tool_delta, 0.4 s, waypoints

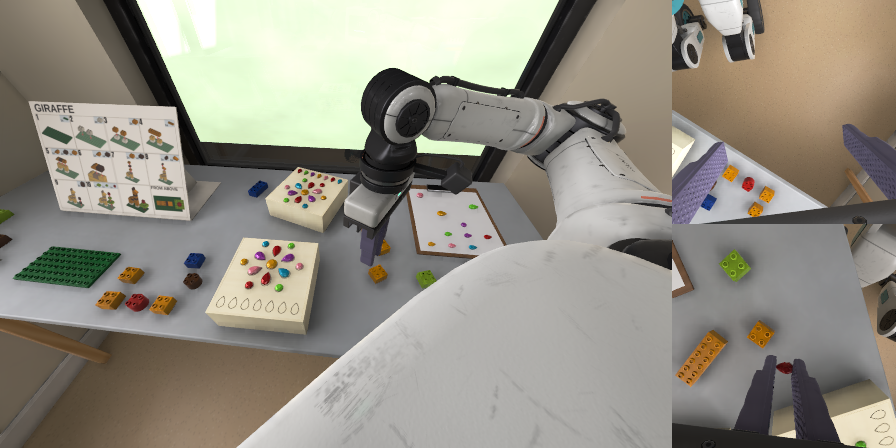R 66 343 255, 1 100 0, -57 1 -82, 18. L -396 169 -38, 0 100 0, -80 0 -61, 128. Base. Head -37 46. Camera 468, 0 72 70, 100 0 0

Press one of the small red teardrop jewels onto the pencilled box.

R447604505499499460482 L500500500500500500500 B500500500 E501500
